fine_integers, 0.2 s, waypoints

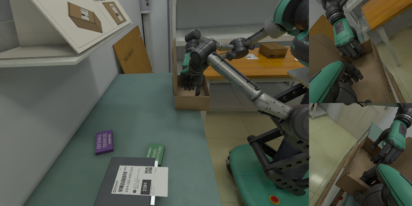R 502 -133 833, 3 4 -100, 8 100 4, 3, tips 16 40 122, 22 58 124, 4 59 123, -13 60 121, -27 60 109. L 514 18 856, 0 -1 -100, -19 98 -1, 50, tips 17 -16 124, 21 -80 126, 5 -82 126, -13 -81 122, -27 -83 109. Base. Camera 604 647 1201, 11 -84 -54, -99 -9 -7
50243,-13306,83302,1322,31110,616,345,1629,3974,12211,2220,5759,12431,430,5879,12342,-1277,5975,12067,-2707,5982,10895,51440,1784,85627,2980,-31221,94,5049,1674,-1575,12415,2064,-8013,12551,469,-8234,12602,-1294,-8074,12188,-2723,-8277,10948,0,0,0

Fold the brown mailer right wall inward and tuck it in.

50206,-13629,82815,1323,31154,445,0,1975,6939,10622,2019,4078,11717,454,5212,12078,-1255,5733,11989,-2726,5753,10824,50883,2921,89804,3452,-31099,133,5243,1513,-1272,12415,2050,-8011,12566,368,-8029,12501,-1292,-8091,12190,-2725,-8292,10946,-7,1,0
